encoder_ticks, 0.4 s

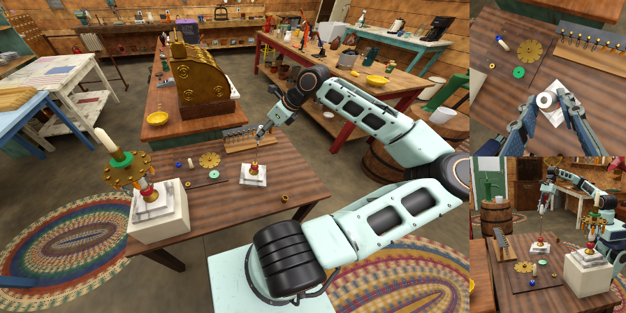R joints 91 77 112 115 -64 76 -9, 466 -131 1099, 35 29 -89, 62 -79 -1, 35. Torso joints 387. Base. Camera -4 114 1523, 65 -18 -74, -27 -96 0
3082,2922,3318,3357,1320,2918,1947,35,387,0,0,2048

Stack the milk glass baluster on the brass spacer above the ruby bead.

3082,2930,3298,3367,1305,2902,1948,25,388,0,0,2048
